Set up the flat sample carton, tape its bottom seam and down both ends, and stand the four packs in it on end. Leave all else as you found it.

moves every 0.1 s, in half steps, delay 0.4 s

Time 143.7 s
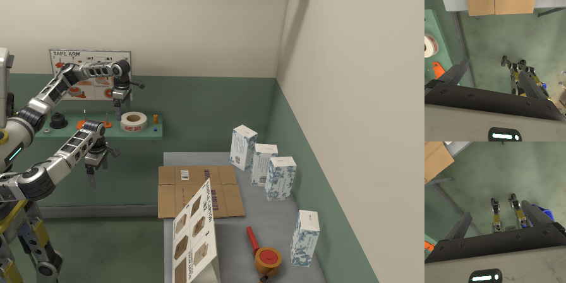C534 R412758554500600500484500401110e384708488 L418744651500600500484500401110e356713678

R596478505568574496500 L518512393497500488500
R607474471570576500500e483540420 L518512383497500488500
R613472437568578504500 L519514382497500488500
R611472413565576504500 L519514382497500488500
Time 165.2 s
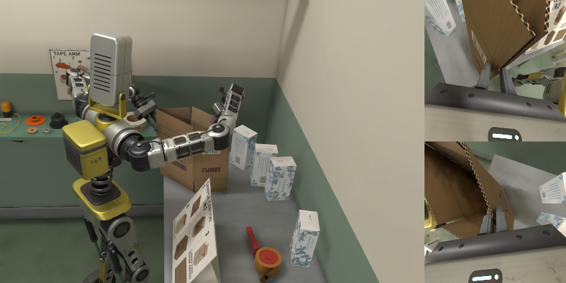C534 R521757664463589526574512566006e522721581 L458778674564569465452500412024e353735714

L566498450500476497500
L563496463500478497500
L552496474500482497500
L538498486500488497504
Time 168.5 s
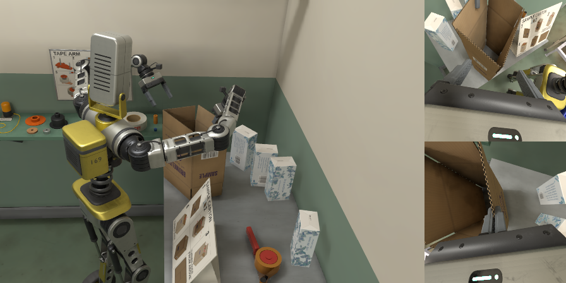C534 R521758665462588528576512564003e522722581 L466742678551573455434501425100e375722718

L511554496
L497546498
L488526493
L481510485501500498500
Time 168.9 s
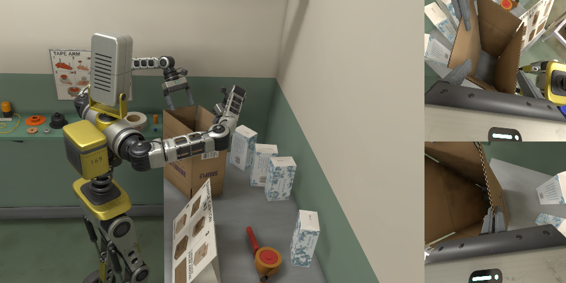C534 R521758665462588528576512564003e522722581 L486744669538579452422500438100e398719715

L474506478
L473508477
L479510481
L497504498e498494499
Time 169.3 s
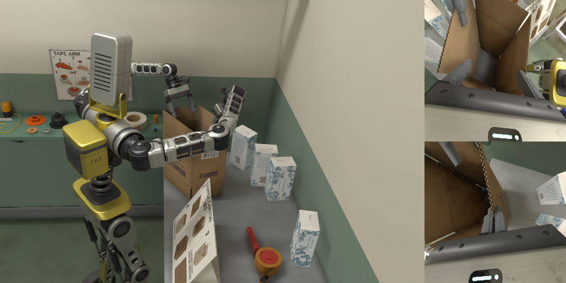C534 R521758665462588528576512564003e522722581 L485752668538579452422500438100e396722716

L516496515
L526484522
L523474520
L516460512
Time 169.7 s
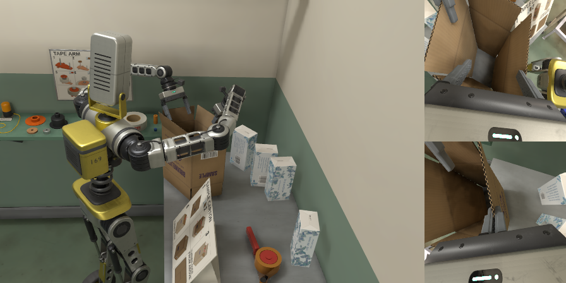C534 R520758665461588527575513565003e522722582 L480753664539579452422501437099e393722717

L506456509
L488470526
L471490555
L452500587e440508512
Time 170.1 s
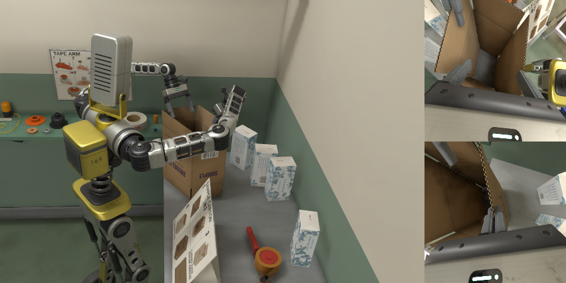C534 R521758665462588528576512564003e522722582 L485749668538579452422500438100e397720715

L443502602
L452520584
L470544553
L496554515
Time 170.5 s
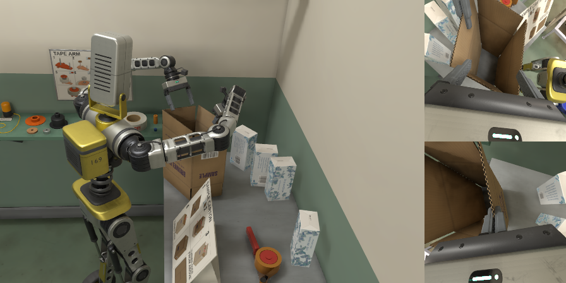C534 R521758665462588528576512564003e522722582 L481744676538579452422500438100e390720717

L512550487
L518532476
L517512475
L517502470e517490498
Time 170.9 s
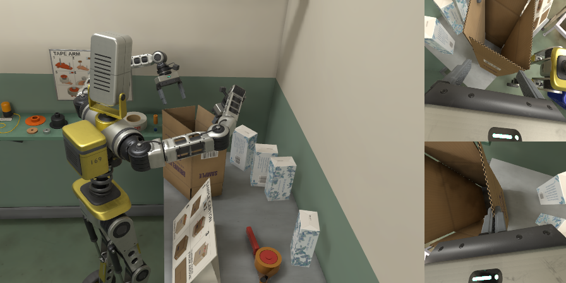C534 R521758665462588528576512564003e522722582 L472749692539579452422500438100e382725718

L518500466
L519500465
L519500465
L521500469
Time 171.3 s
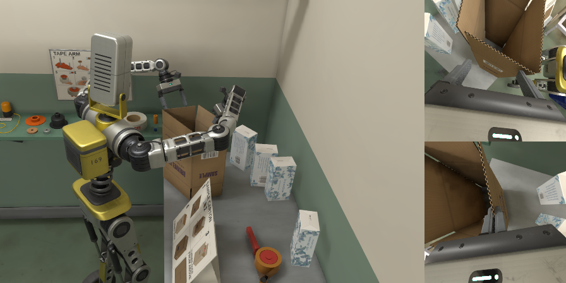C534 R521758665462588528576512564003e522722581 L476755687538579452421500438100e385726718

L522500471
L519502475
L518504476
L511504486
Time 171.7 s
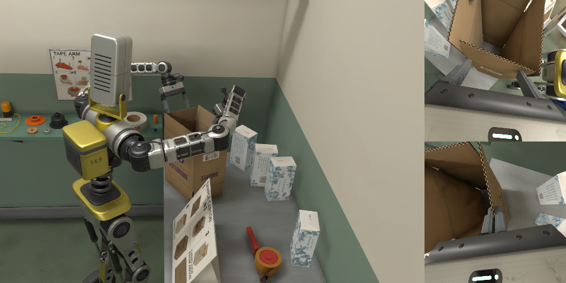C534 R521758665462588528575512565003e522722581 L480755680538579452421500438100e390725717

L505504494
hold
hold
L512510484
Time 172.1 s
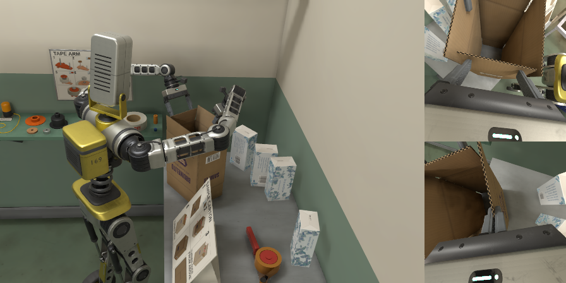C534 R521758665462588528575512565003e522722582 L484755675538579452421500438100e394725717

L524520468
L533526457e540500490
L534528455e541498489
L530534460
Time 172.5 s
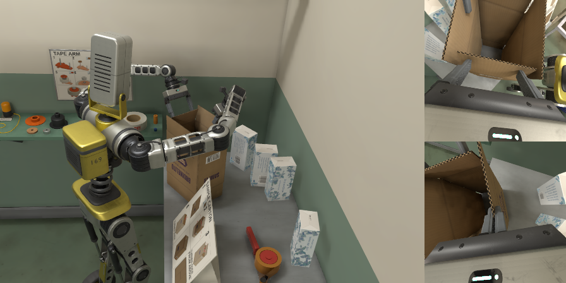C534 R521758665462588528575512565003e522722582 L485756673538579452422500438100e395725717

L523544467
L513552480
L504556491
L496560502
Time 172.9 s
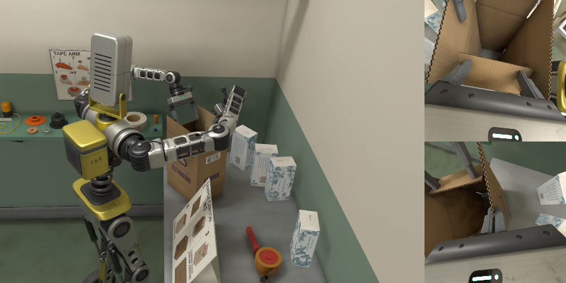C534 R521758665462588528575512565003e522722582 L492762665538579453422500438100e403725715

L491556508
L494532508
L499496502
L499440502e501464498
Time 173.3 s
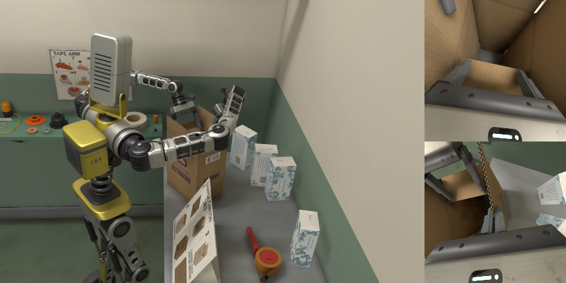C534 R521758665462588528575512565003e522722582 L493773662539579452422500438100e405731714

L492394511e493446500
L467398543e464458508
R500500500498498499500 L445430569e438482516
L459464554e452490511
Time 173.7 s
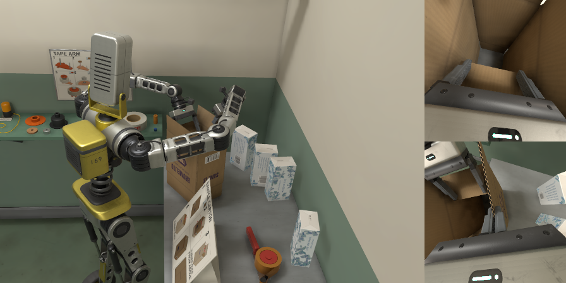C534 R521758665462588528576512564003e522722581 L493771663538579452422500438100e404730715

Le482498504
hold
hold
L493484510
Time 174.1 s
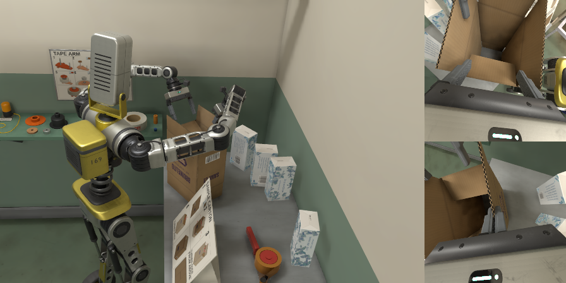C534 R521758666462588528575512565003e522722582 L485755674539579452422501438100e394724717

R500500500501504498500 L485464516
R507500488501522498500 L477438527501502498500
R515498476501540498500 L472424534504504498510
R520498467500554497500 L475432533511510496500e485468496
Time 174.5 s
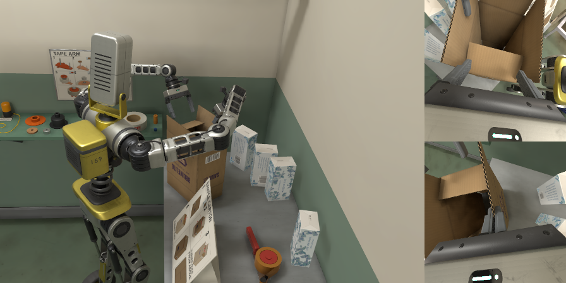C534 R521758665462588528575512564003e522722582 L484753674538579452422500438100e394723717

R516498462498564499500e508482423 L480450530518518493500
R511500456498572499500 L486468525523524490500
R503500452498576499500 L490480520527528488500
R493500452498582499500 L493484520530530487500
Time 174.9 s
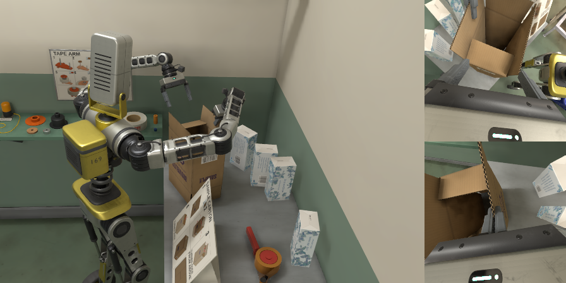C534 R524758661472588537590511542003e525722571 L479739681538580454419504441110e390718716

R485498454498586499500 L493486520530530487500
R473500459498586499500e488462476 L494486518528528489500
R464500465497586500500 L494486518527528491500
R456500472497586500500 L493486520528530493500
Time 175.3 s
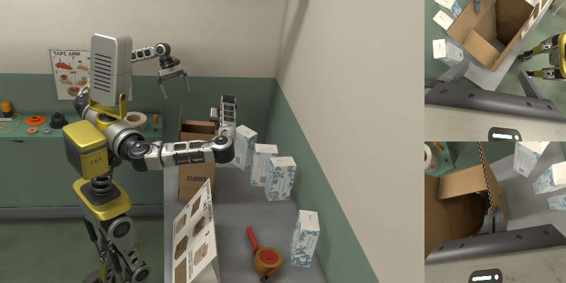C534 R525758651497588547598510486003e525718554 L476734686537585462410521461110e390715716

R452502481497588500500 L493486520528532493500
R449502491496586502500e483450585 L498486513526530492500
R447500500496582502500e475450599 L504488508525526494500
R450500507496576502500e469460600 L520492490518520496500
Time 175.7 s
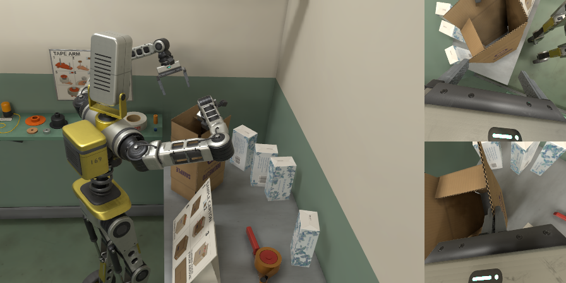C534 R518758643527588538570509429003e522710553 L475731690535589473407533487110e391713715

R455502513499568502500 L538496473511512498500
R461502518499558502500 L551498459e547482481
R468502519499548502500 L553498453e550480477
R479502511498530503500 L543500460
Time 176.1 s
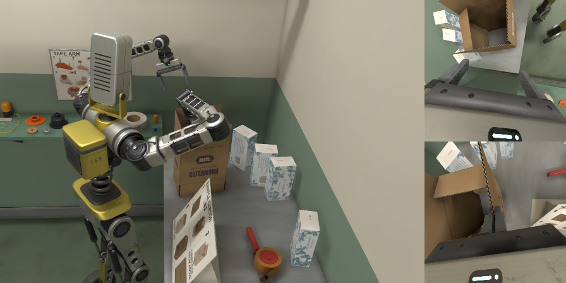C534 R506758643544589514516508402003e517700573 L476728691535592482408537512110e394710714

L531500473
L515500486
R500502500500500503500
L500500500
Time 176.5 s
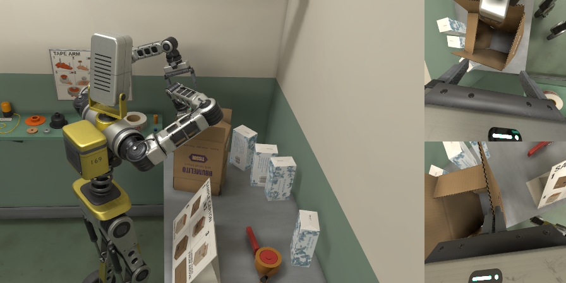C534 R500758646546589497481507402003e511697587 L486728682534592483408537515110e404707709

R500502500
L500502500
L503516500
L506536499
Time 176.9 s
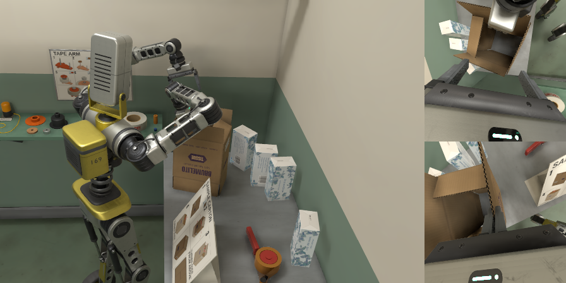C534 R500758646546589497480507402003e511697587 L488728680535592483408537515110e406706709

L508560499
L508576499
L507570498e494526511
L507552498
L516534495
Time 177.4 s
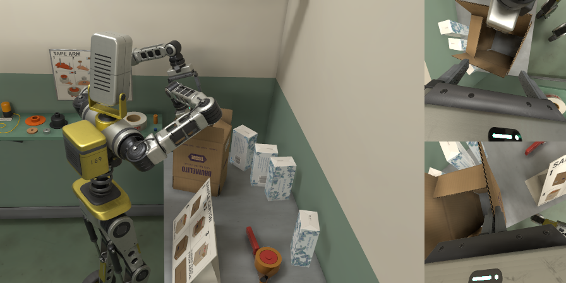C534 R500758646546589497480507402003e511697587 L489733680535592483408537515110e406710710

L529526495
L540518493
L546514489
L548518489
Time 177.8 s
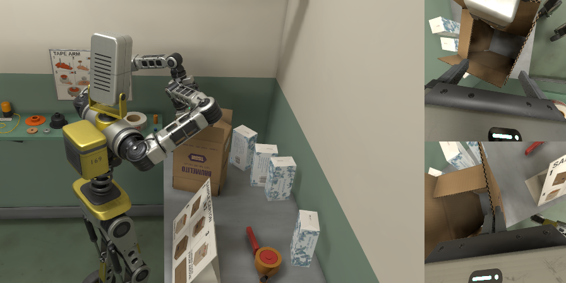C534 R500758646546589497480507402003e511697587 L491746679535592483408537514110e406715711

L548526489
L544536491
L538542493
L528546496502500501500
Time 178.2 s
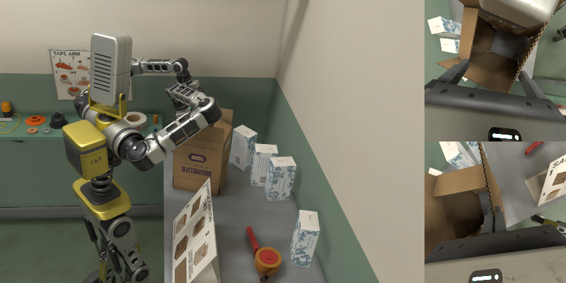C534 R500758646546588497480507402003e511697587 L499750678534592483408537515110e415716708

L521548499504502505500
L516546499504502515500
L512548497505502524500e545504464
L510550497505504529500
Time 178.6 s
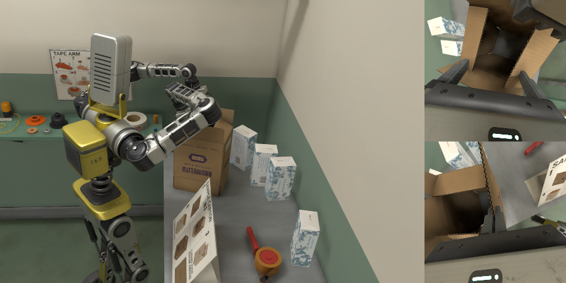C534 R500758646547588497480507402003e511697587 L508757676534593483408536515110e422720704

L508550496506504532500
L507550498504504528500
L504542498503504522500
L504532498502502511500
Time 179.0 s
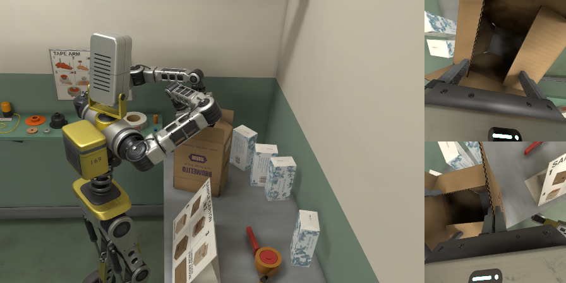C534 R500758646547588497479508403003e511697587 L510763675518597487404521517109e432719696

hold
L501524498
hold
hold
